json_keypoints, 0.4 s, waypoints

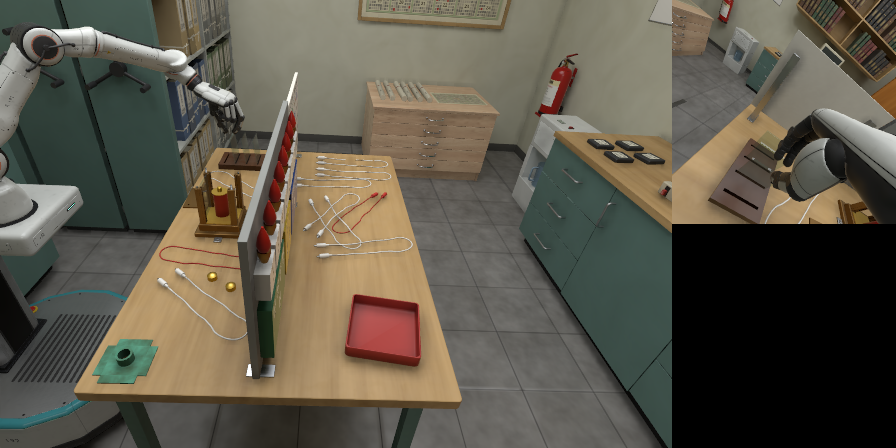R 639 503 158, 15 -2 -99, 99 -2 15, 18, tips 22 47 177, 33 86 178, 9 86 178, -14 57 94, -30 56 84. Base. Camera 994 -990 753, 5 82 -57, 100 -2 6
{"arm": {"points": [621.2, 506.1, 277.0, 620.0, 503.5, 155.5, 657.4, 502.8, 161.1], "thumb": [21.5, 46.8, 176.9], "index": [33.4, 85.9, 177.8], "middle": [8.7, 85.9, 177.9], "ring": [-13.9, 56.9, 93.5], "little": [-30.3, 55.9, 83.9]}, "base": [0.0, 0.0, 0.000]}

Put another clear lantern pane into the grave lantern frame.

{"arm": {"points": [620.8, 516.7, 274.6, 620.3, 515.2, 153.2, 657.6, 514.6, 158.9], "thumb": [21.4, 46.8, 176.9], "middle": [8.7, 85.8, 178.0], "little": [-29.9, 56.0, 84.1]}, "base": [0.1, 0.1, 0.000]}
